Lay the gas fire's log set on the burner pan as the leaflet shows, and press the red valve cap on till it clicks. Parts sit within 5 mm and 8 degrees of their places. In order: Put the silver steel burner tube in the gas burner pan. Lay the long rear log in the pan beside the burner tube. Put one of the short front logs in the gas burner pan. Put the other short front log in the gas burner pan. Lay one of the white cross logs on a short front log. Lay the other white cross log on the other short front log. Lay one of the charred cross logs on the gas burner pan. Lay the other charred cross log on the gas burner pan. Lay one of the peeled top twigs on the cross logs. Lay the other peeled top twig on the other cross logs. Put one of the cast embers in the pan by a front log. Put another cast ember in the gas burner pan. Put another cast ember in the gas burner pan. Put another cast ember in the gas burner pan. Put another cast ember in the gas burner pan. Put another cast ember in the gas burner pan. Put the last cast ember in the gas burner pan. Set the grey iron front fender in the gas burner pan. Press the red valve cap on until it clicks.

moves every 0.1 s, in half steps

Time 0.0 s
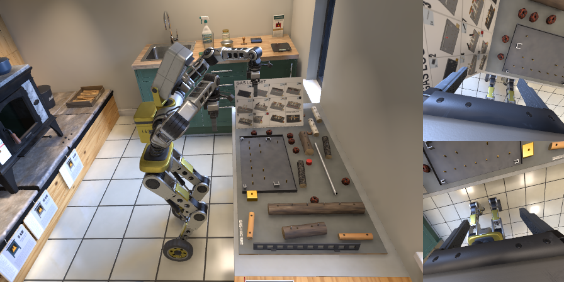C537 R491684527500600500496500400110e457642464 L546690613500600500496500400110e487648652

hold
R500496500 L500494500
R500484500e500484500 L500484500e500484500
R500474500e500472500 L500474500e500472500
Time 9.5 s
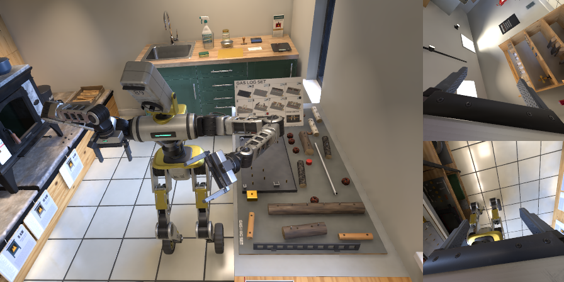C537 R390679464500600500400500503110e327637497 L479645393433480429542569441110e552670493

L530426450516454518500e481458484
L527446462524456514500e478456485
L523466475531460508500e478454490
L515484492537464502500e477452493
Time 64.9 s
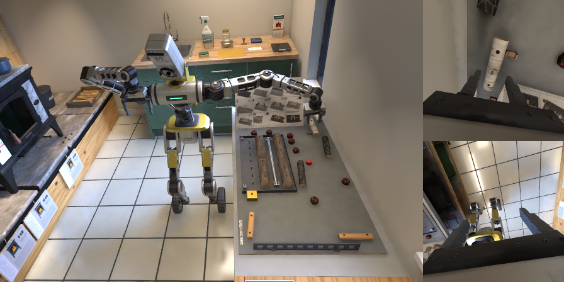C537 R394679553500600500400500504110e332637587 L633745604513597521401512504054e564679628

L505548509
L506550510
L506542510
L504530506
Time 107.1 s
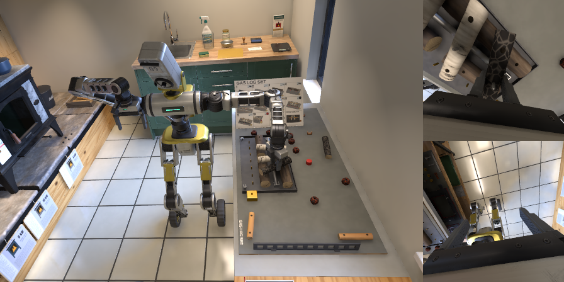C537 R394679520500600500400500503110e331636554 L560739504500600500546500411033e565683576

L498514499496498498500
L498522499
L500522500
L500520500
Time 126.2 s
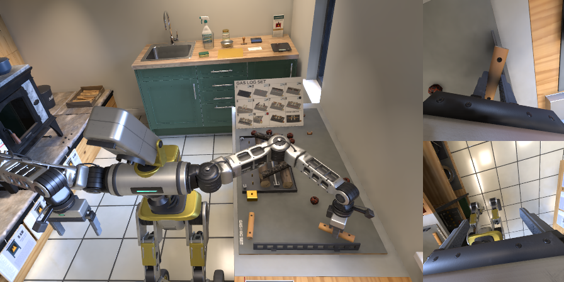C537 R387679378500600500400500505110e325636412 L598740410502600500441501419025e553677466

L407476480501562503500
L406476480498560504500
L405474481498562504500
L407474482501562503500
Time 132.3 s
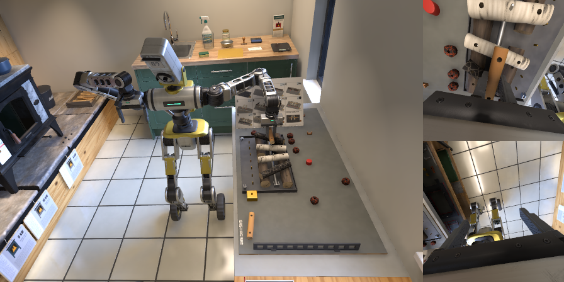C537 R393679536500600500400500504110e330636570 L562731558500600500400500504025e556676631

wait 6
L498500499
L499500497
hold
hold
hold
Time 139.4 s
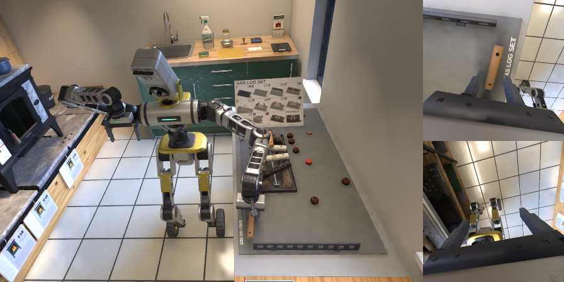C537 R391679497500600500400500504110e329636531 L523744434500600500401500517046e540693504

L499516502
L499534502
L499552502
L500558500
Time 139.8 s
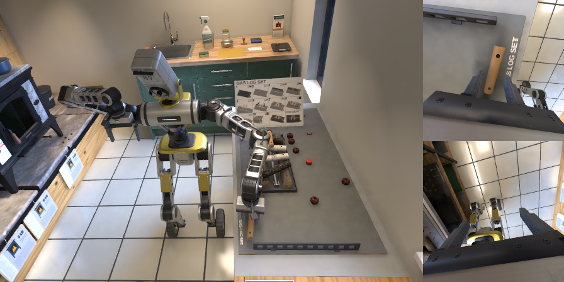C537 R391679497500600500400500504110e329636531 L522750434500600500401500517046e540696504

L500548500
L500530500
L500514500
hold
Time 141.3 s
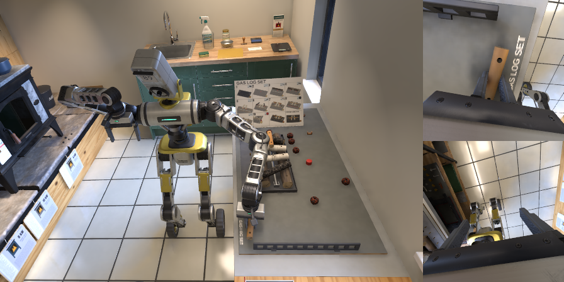C537 R391679497500600500400500504110e329636531 L523758434500600500401500517025e539699504

hold
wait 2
L500482500
L499462502
L502428505
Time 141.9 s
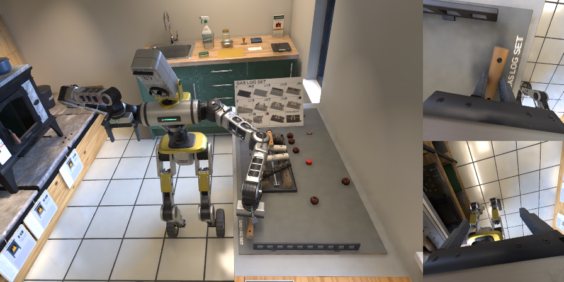C537 R391679497500600500400500504110e329636531 L522754434500600500401500517025e540697504

L508404515
L521394539500498500500
L533404566502496501500e549462550
L544434594502496501500e564468579
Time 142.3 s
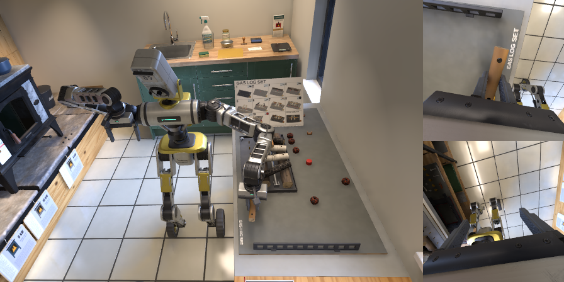C537 R391679497500600500400500504110e329636531 L526734442500600500401500516025e547690511

L552466611502496501500
L556488620502494501500
L557496622502494501500
L557500622503494499500
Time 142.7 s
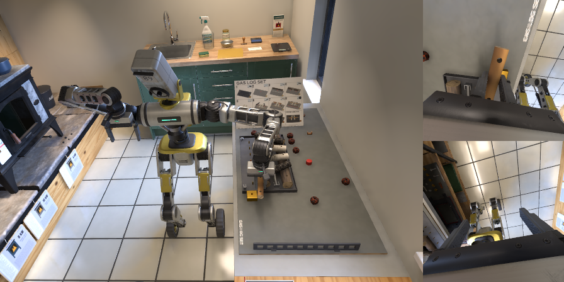C537 R391679497500600500400500504110e329637531 L538729466500600499401500512025e560686534

L557502622503494499500
L557502622502494501500
L557500622502494501500
L554500619502494501500
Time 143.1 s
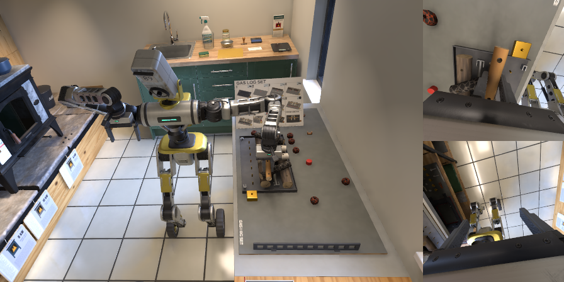C537 R391679497500600500400500504110e329637531 L550729492501600500400501508025e563680563

L552500611500494500500
L544500594e473482600
L534502574502496501500e475490577
L521510545e484496543
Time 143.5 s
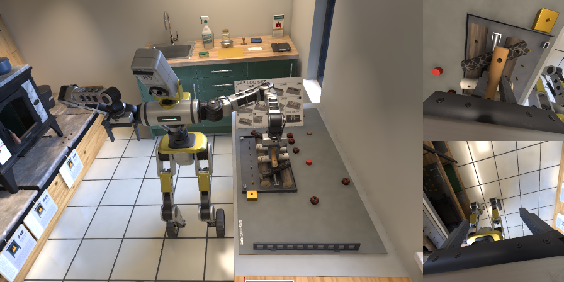C537 R391679497500600500400500504110e329636531 L559729513500600500400500504025e557676585

L512516521
L504512506
hold
hold
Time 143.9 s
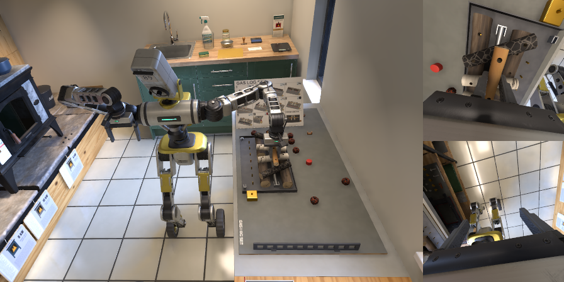C537 R391679497500600500400500504110e329636531 L560732516500600501400500504025e556675587

hold
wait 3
L501508498499498502500
L499516497
L498522499
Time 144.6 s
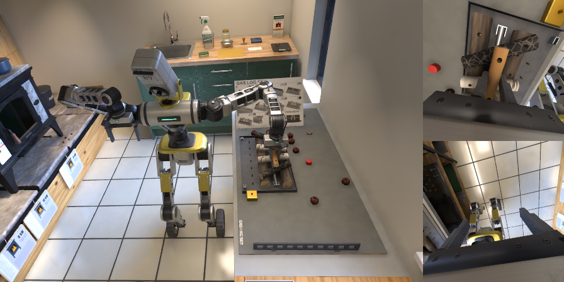C537 R391679497500600500400500504110e329636531 L560734515499600501400499503025e556676587

L500522500
L500520500
L500516500
L500510500
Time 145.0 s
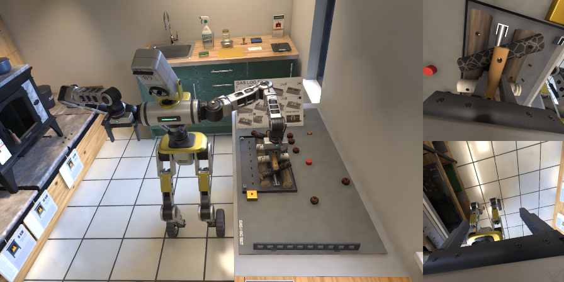C537 R391679497500600500400500504110e329636531 L560738515499600501400499503025e556675587

hold
hold
L500500500500500500512
hold
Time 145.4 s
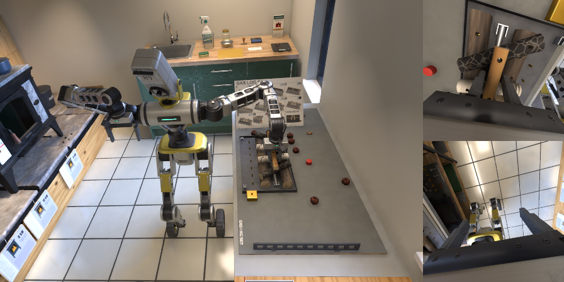C537 R391679497500600500400500504110e329636531 L560738515499600500400499503037e556675587

hold
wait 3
L500484500
L502468496500498500503
L512454484498492499500
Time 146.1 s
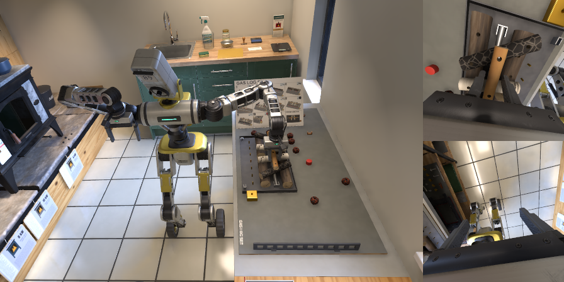C537 R391679497500600500400500504110e329636531 L560735515499600500400499503039e556675587

L526452464497484496503
L549468435494472495500
L565488409492460494504
L576498396490454493500e524524412
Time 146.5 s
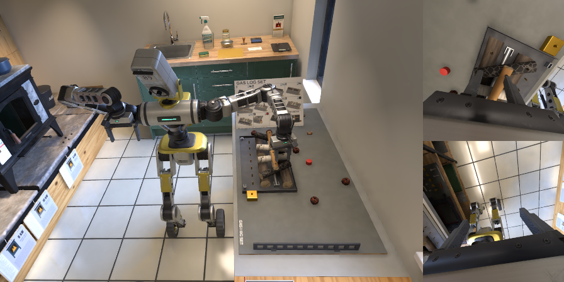C537 R391679497500600500400500504110e329636531 L570728502503600497401502483046e560676576

L578500391488452492504
L581502390486450493500
L580506392486450493504
L574524400486456493500
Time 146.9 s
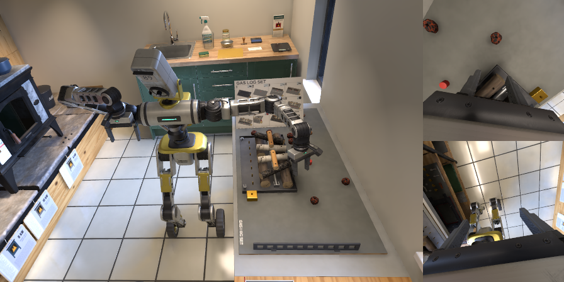C537 R391679497500600500400500504110e329636531 L584728483508599491412503453055e563682555

L563544413486462496500
L544562439489474495500
L525566465493484497500
L512554488
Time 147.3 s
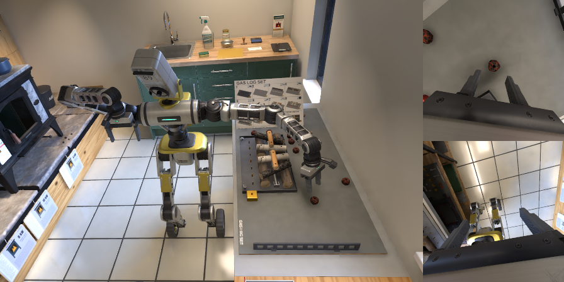C537 R391679497500600500400500504110e329636531 L596739466513598485426500433054e561686541

L505534498
L501516498
hold
hold
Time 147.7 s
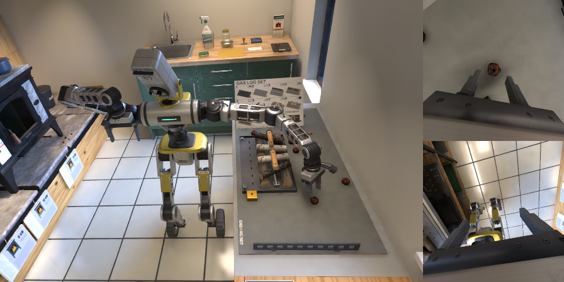C537 R391679497500600500400500504110e329636531 L596744466514598485427500432054e561687541

hold
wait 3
L501516498
L502532496
L503550493
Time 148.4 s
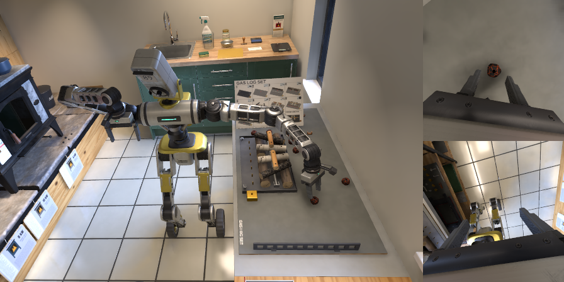C537 R391679497500600500400500504110e329636531 L597747465514598485427500432054e561688540

L506556492
L505548494
L504530495
hold
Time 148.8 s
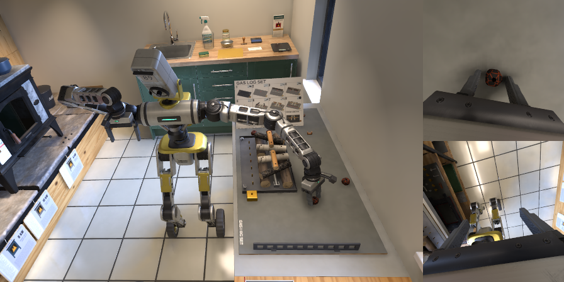C537 R391679497500600500400500504110e329636531 L598757464514598485427500432054e560691537

L500504500
hold
L500500500
hold
hold
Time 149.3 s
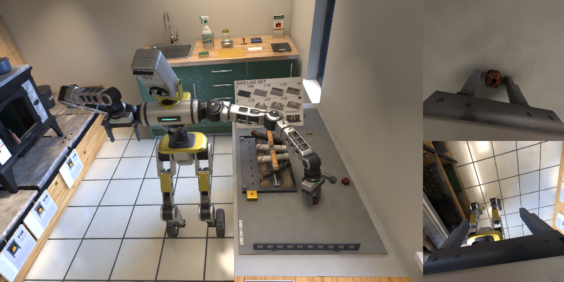C537 R391679497500600500400500504110e329636531 L598757464514598485427500432054e560691537

L500500500500500500460
L500500500500500500460
L500500500500500500466
hold
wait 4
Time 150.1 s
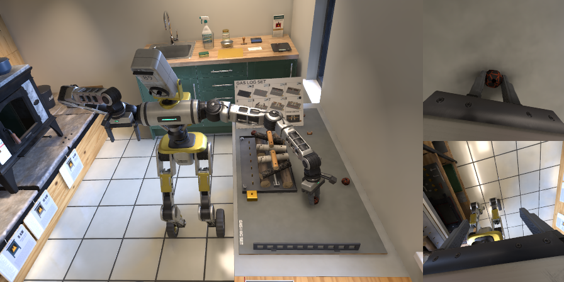C537 R391679497500600500400500504110e329636531 L598757464514598485427500432034e560691537

L500484500
L500464500
L500430500
L499404502
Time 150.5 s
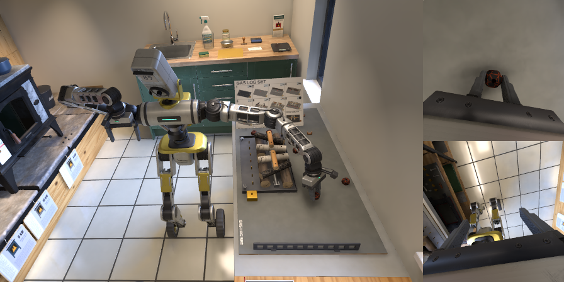C537 R391679497500600500400500504110e329636531 L598747464514598485426500432034e560689538

L490394506500496500500
L474404512502492501500
L443434526502482501500
L416466542502470501500
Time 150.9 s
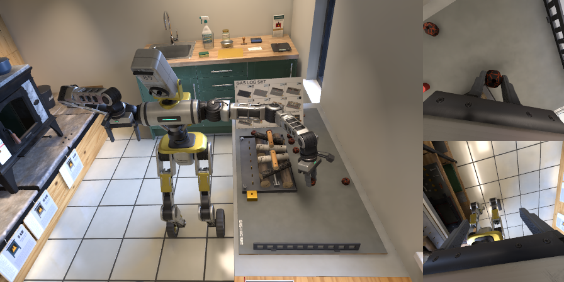C537 R391679497500600500400500504110e329636531 L589729468516598486434500425034e562685543

L395488554501464503500
L384498558501460503500
L380502558503458504500
L380504558503458504500e502496532
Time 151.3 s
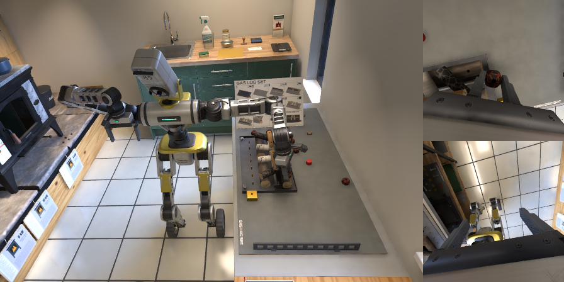C537 R391679497500600500400500504110e329636531 L565728480518598492458500409034e563681555

L379504560501460503500e503500521
L381502559500460500500e500502509
L385504556500460500500
L396516552502464501500
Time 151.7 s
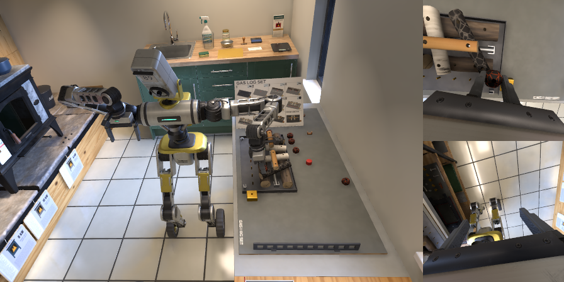C537 R391679497500600500400500504110e329636531 L541729491521598496485499401034e563681557

L421540540502474501500
L449566524502482501500
L474580512
L491576505
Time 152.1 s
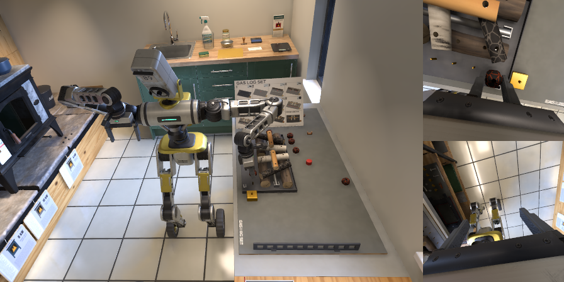C537 R391679497500600500400500504110e329636531 L532742496521598500496501400034e563683554

L497556501
L498534499
L498516499
hold
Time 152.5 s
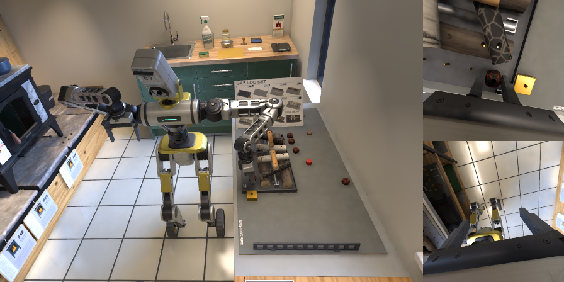C537 R391679497500600500400500504110e329636531 L531749496521598499496500400034e563683553

hold
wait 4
L502508501
L502518501
L502526501
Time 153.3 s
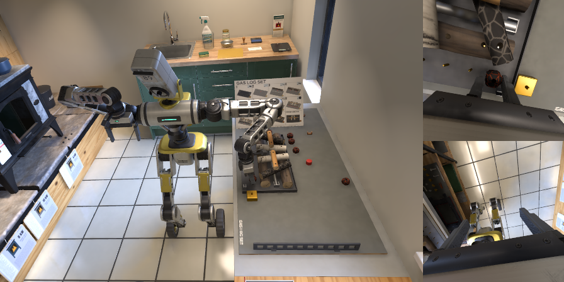C537 R391679497500600500400500504110e329636531 L532751496521598500496500400034e563683553

L501526498
L500524500
L500520500
hold
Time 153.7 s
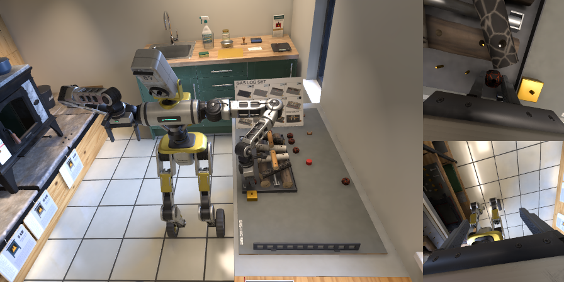C537 R391679497500600500400500504110e329636531 L532756496521598500496500400034e563684552

hold
hold
L500500500499500502513
hold
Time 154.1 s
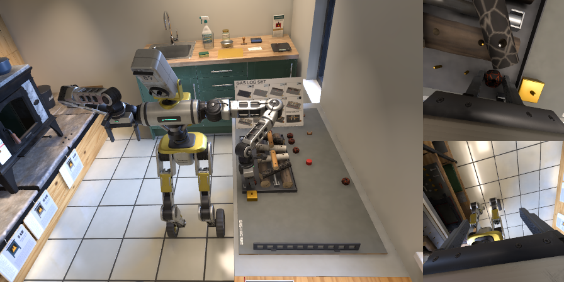C537 R391679497500600500400500504110e329636531 L532756496520598499496500400047e563684552

L500500500500500500500
hold
hold
hold
L497484501
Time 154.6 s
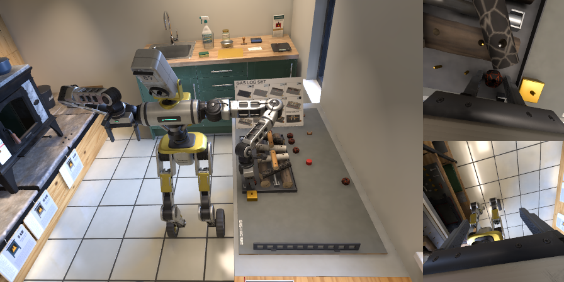C537 R391679497500600500400500504110e329636531 L532756496520598499496500400047e563684552

L496464500
L494430499
L496404500
L518392500499502497500
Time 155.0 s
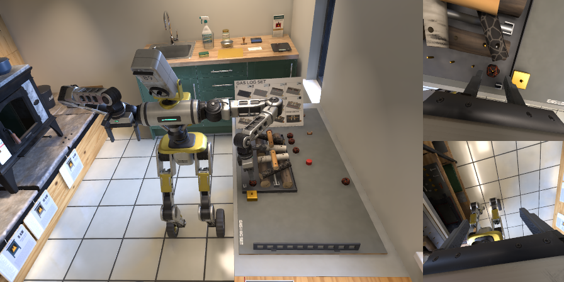C537 R391679497500600500400500504110e329636531 L531740496520598499496500400047e563683554

L547398498499504493503
L586424496498506490500e500490542
L615454495498510490500e498490556
L632480496497510488500e495490557
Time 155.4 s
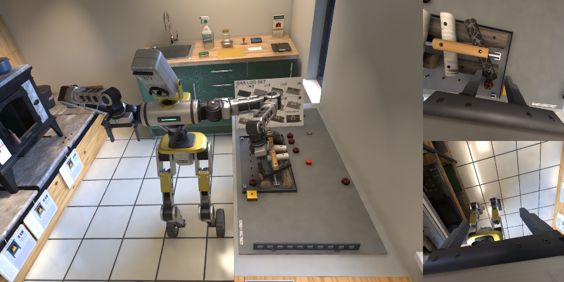C537 R391679497500600500400500504110e329636531 L550725495526596496490498401050e563680563

L637494496497510488500e494492546
L638498494498510486500
L638500494498510486503
L637500496498508486500
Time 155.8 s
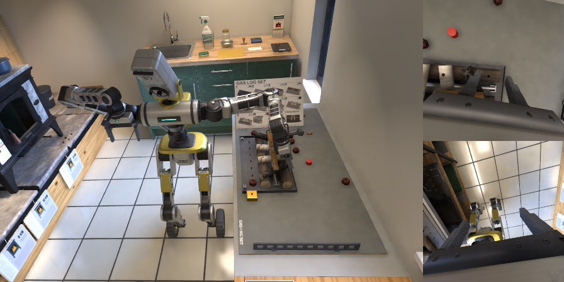C537 R391679497500600500400500504110e329636531 L579725494535593492483498401053e562678571

L638500494496508485500
L638498494496510485500
L638500494498510486500
L636502494498510486500
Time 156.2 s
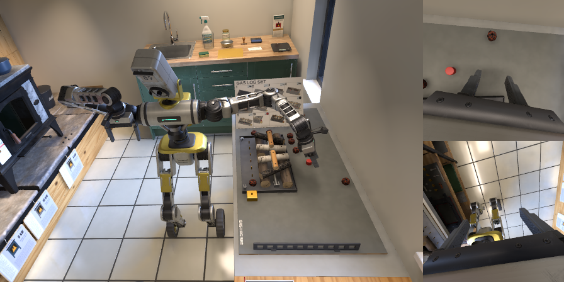C537 R391679497500600500400500504110e329636531 L608725494542590488476498403053e562678570

L633508495498508486503
L622530496498508486500
L604556496500508487500
L570568498
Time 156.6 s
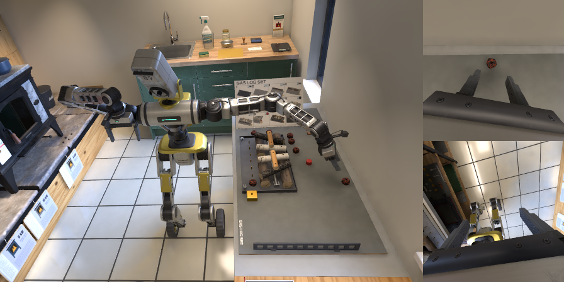C537 R391679497500600500400500504110e329636531 L632733493549586485471500404056e563680561

L537570497498502495500
L514554498
L504536500
L500518500501500498500
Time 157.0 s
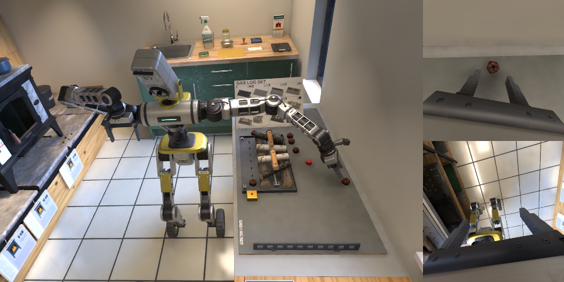C537 R391679497500600500400500504110e329636531 L635743493550585484471499404056e563682558

L500506500
hold
hold
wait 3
L505510498
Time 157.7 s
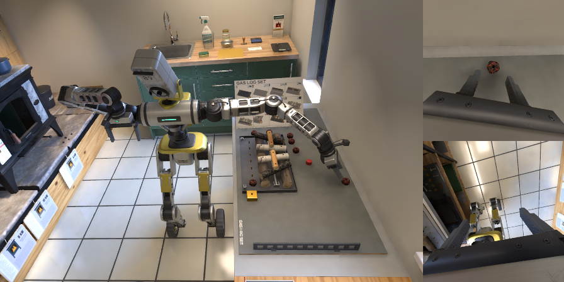C537 R391679497500600500400500504110e329636531 L635743493551585484471500404056e563682557

L511520496
L520536494
L526546492
L528546493
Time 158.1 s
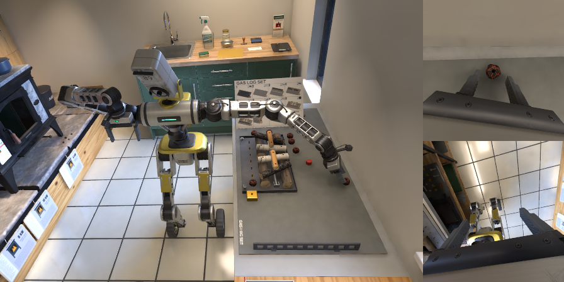C537 R391679497500600500400500504110e329636531 L638750492551585484471500404056e563685551

L523540493
L518528495
L511516496
L505508498
